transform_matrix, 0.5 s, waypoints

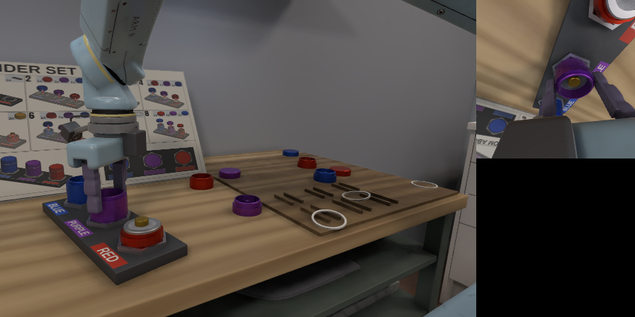R 555 347 51, 0 0 -100, -73 68 0, 51. Base. Camera 73 430 206, 83 -51 -21, -52 -85 2
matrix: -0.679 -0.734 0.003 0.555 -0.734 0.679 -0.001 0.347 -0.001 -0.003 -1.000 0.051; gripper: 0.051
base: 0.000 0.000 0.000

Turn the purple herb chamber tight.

matrix: -0.909 -0.416 0.001 0.548 -0.416 0.909 -0.002 0.339 0.000 -0.003 -1.000 0.050; gripper: 0.042
